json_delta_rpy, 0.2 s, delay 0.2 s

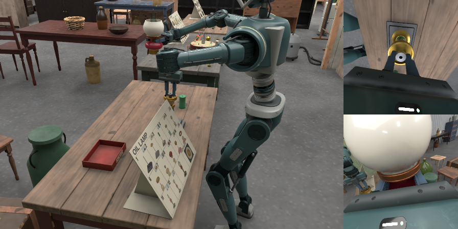R 657 -81 401, 27 96 -1, 96 -27 1, 53. L 398 179 213, 0 0 -100, 99 13 0, 27. Base. Camera -212 1355 805, 40 -78 -48, -89 -46 1

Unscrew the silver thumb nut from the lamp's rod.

{"right": {"grip": 0.45}, "left": {"position": {"x": -0.2, "y": 0.1, "z": 0.2}, "rotation": {"roll": -0.1, "pitch": 0.0, "yaw": -25.1}, "grip": 0.38}}
